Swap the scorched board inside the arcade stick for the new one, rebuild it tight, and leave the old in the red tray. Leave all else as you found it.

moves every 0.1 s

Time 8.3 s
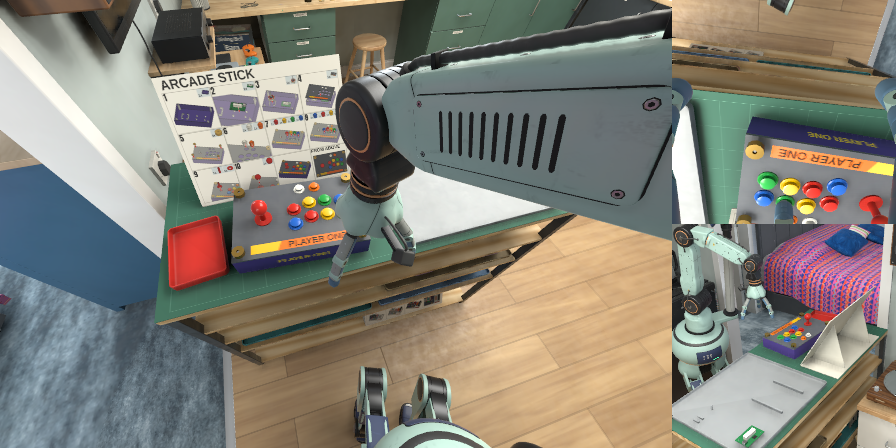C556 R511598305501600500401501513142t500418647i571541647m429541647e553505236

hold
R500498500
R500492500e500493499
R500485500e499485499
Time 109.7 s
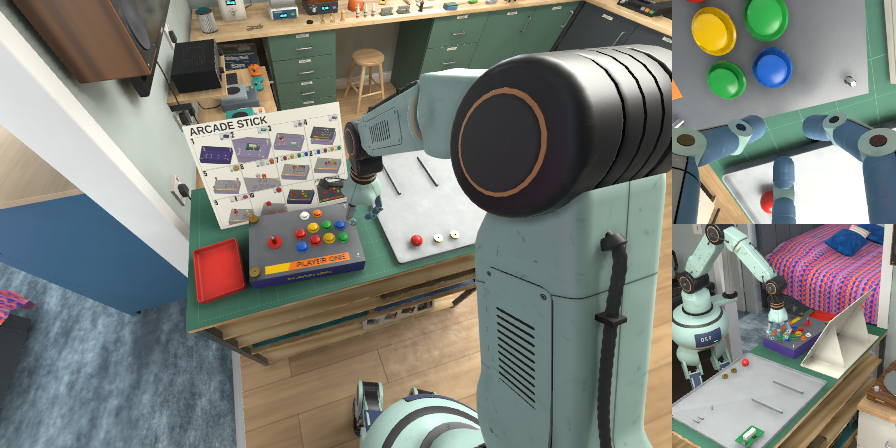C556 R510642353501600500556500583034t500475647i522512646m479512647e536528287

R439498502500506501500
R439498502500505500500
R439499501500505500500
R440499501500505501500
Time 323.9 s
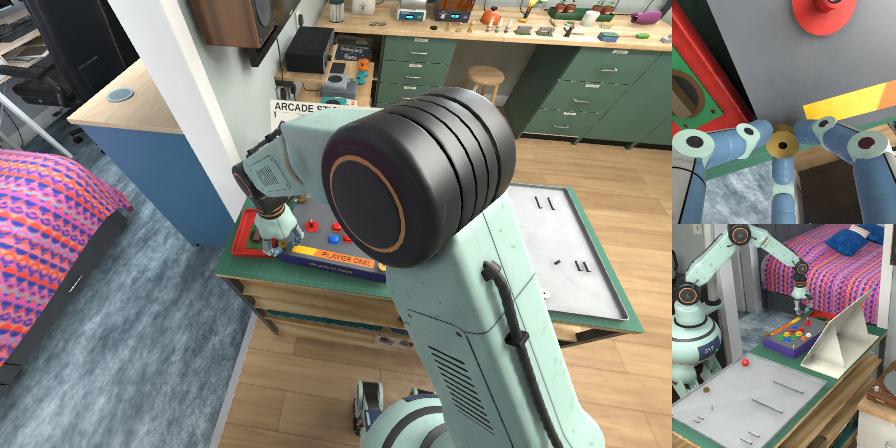C556 R464647333500600500550500414020t500482645i515508645m484508645e512534282

R500503500
R500503500
R500503500
R500503500
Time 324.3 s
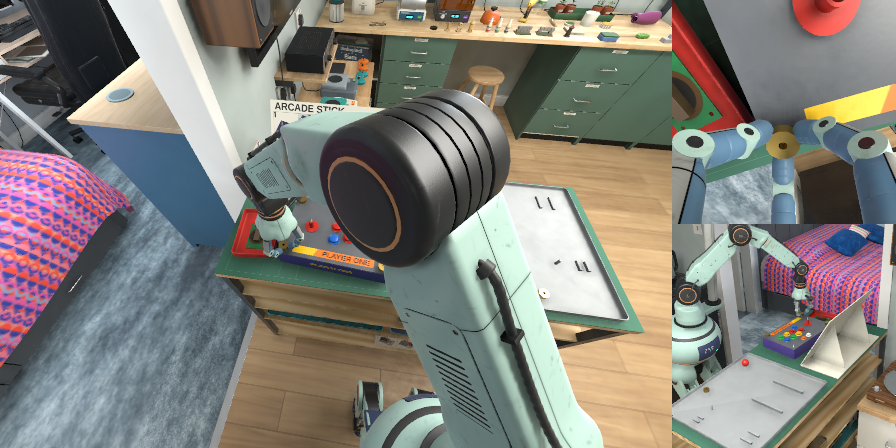C556 R464649333500600500550500414020t500482645i515508645m484508645e512534283

hold
R500500500
hold
hold
Rm513493494
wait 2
R500500500500525500500
R500500500500549500500
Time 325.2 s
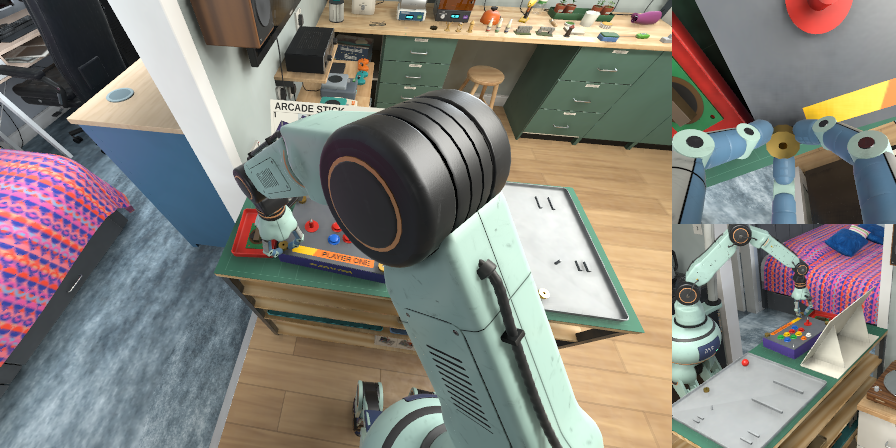C556 R464648333500600500537500407020t500482645i515508645m484509646e512534283

R500500500500558500500
R500500500500559500500t500512494m512491493
R500500500500560500500
R500500500499560500500
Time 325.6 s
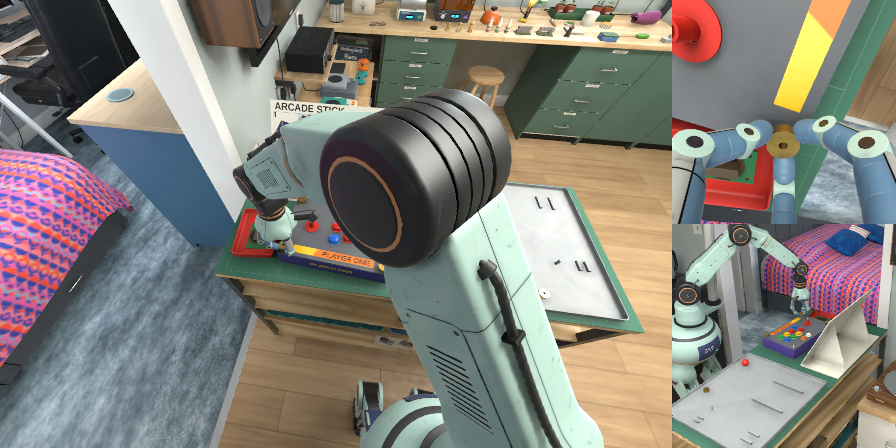C556 R464648333500600501452501412020t500482645i515508645m484509646e512534283

R500500500499560500500
R500500500500560500500
R500500500500560500500
R501500500500561500500
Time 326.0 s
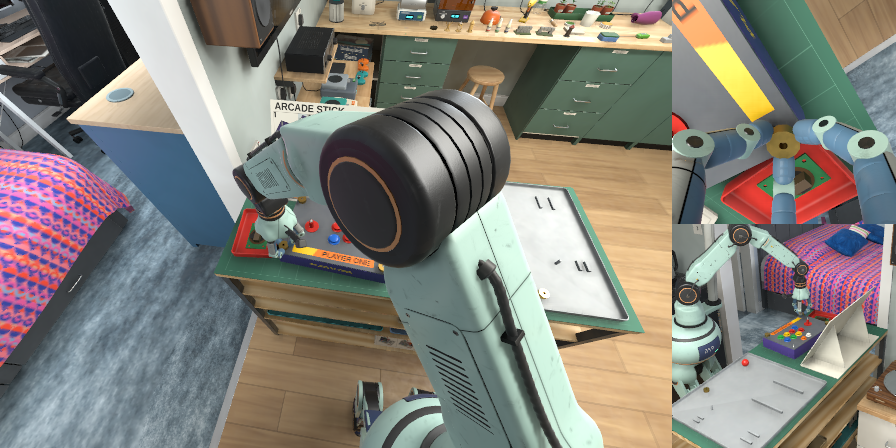C556 R464648333500600500402500483020t500482645i515508645m484509646e512534283

R501500500500560500500
R500500499500559500500
R500500499500559500500
R500500500499560500500
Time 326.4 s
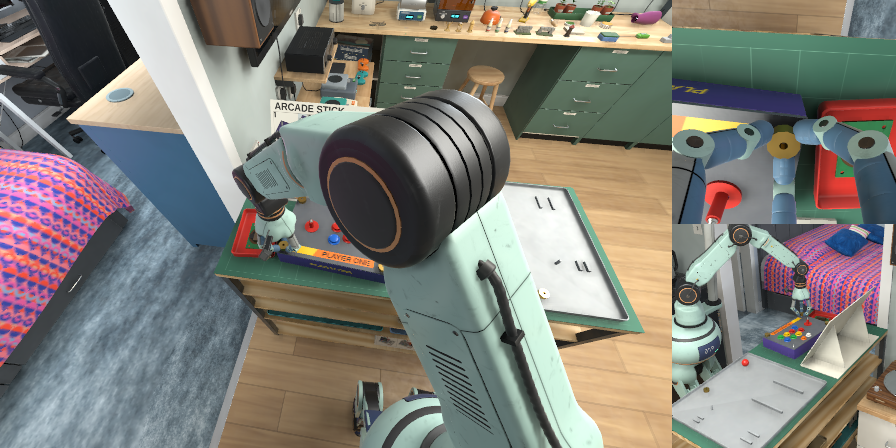C556 R464649333500600501425500566020t500482645i515508645m484509646e511534282

R500500500499560500500
R500500499500559500500t500511495i487493493m512490493
R500500499500560500500
R500500499500561500500
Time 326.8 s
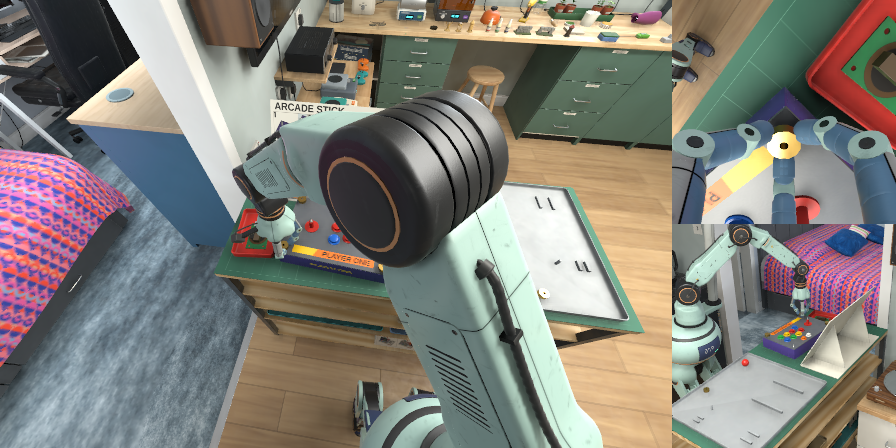C556 R464649333501600500505500600020t500482645i515509645m484509646e511534283

R500500500500560500500
R500500499500560500500
R500500499500560500500
R500500500500560500500t500508496i490494495m509493495
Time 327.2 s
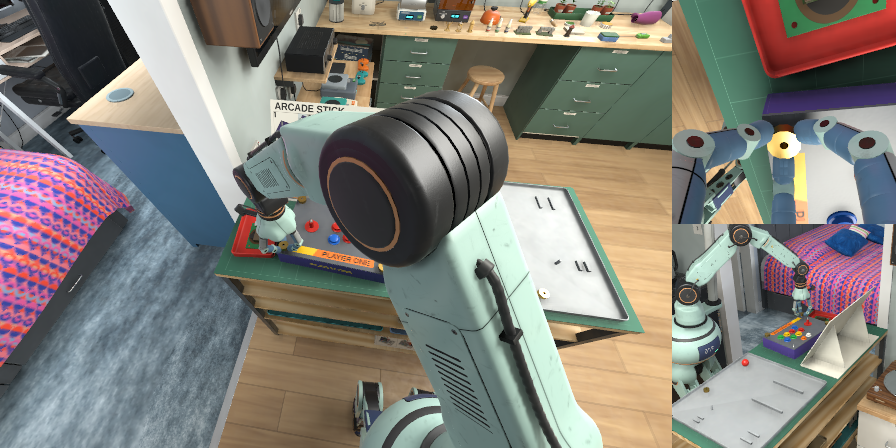C556 R464649333501600500581500558020t500482645i515509645m484509646e511534283

R500500500500560500500t500503499i496498499m503498499
R500500499500552500500t500499500i501501500m499501500
R500500500500510500500t500497500i503502500m497501500
R500500500500465500500t500496500i503502500m496501500
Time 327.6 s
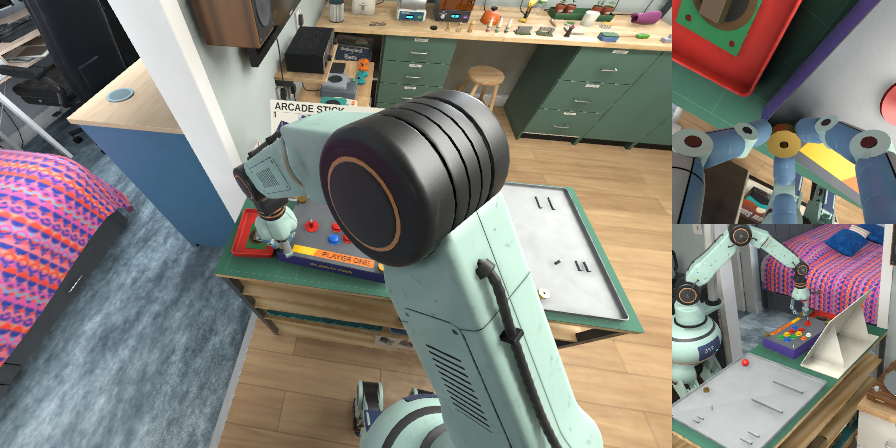C556 R464649333500600500600500503024t500480646i517510646m483510646e512534283

R500500500501444500500
R499500500501441500500t500499500i501501500
R500500500500439500500t500499500i502501500m498501500
R500500500500440500500t500498500i502502500m498502500
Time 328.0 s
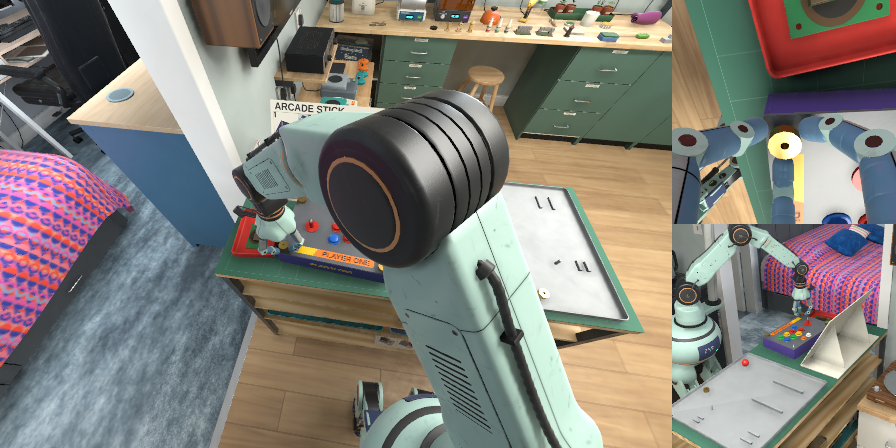C556 R464649333500600501562499578029t500477646i519511646m480511646e511534283

R500500500500441500500t500498501
R500500500500440500500t500498501i502501501
R500500500500439500500
R500500500500440500500
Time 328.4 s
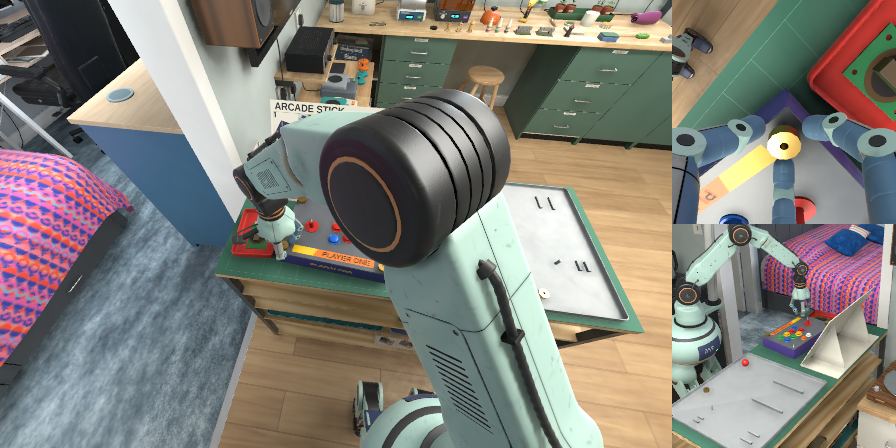C556 R464649333500600501477499597034t500475646i522513647m478512646e512534283

R500500500500441500500
R500500500500440500500
R500499500500440499500
R500499500500441499500
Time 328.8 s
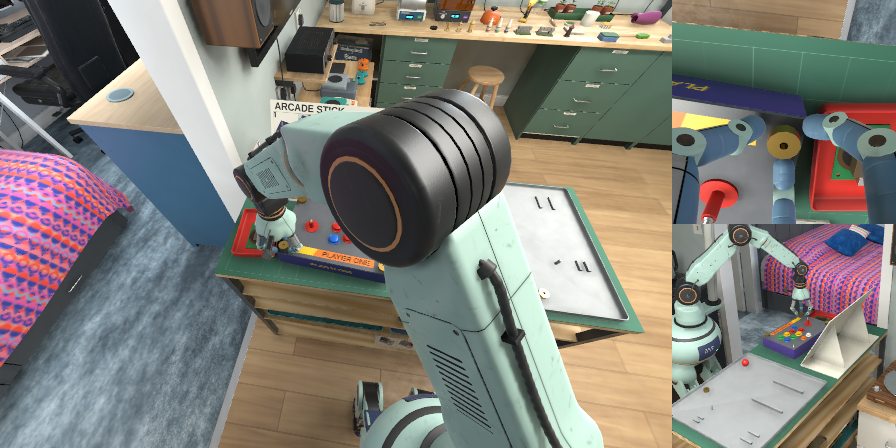C556 R464648333500600500410500543034t500475646i522513647m478513646e512534283

R500500500500441500500
R500500500500440500500
R500500500500440500500
R500500500500440500500
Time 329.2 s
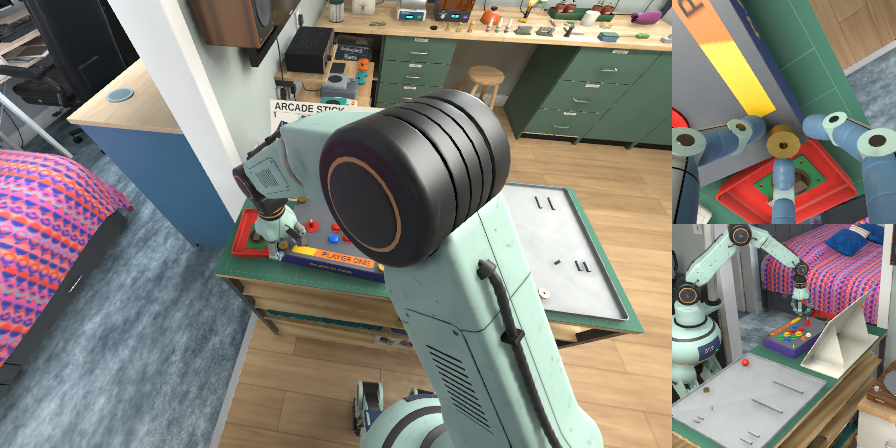C556 R464648333500600500410500457034t500475646i522513647m478513646e512534283

R500500500500441500500
R500500500500441500500
R500500500500441500500
R500500500500440500500t500505500i495497499m503498500
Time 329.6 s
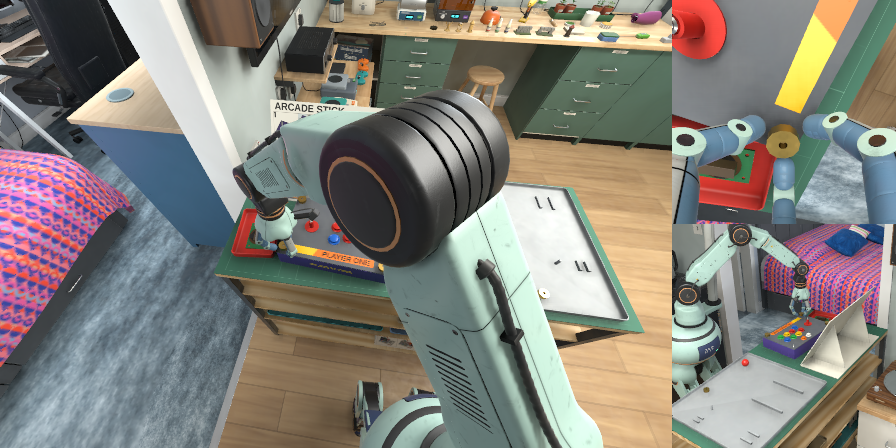C556 R464648333500600500477500403034t500475646i522513647m478513646e512534283

R500500500500440501500
R500500500500444501500t500505500i495497500m503498501
R500500500501466500500t500505500i496498500m503498500
R500500500501487500500t500500501m504498500
